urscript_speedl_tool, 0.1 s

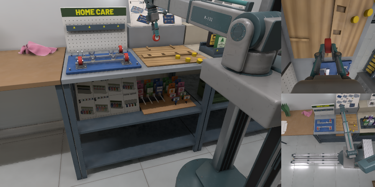R 108 259 1310, 20 97 -13, 41 -21 -89, 19. Base. Camera 1202, 1 49 87, 100 -1 0

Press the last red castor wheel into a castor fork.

speedl(in_tool([-0.277, -0.087, -0.034, 0.12, -0.08, -0.81]), a=5)
rq_move(255)
set_base([0.000, 0.000, 0.00])
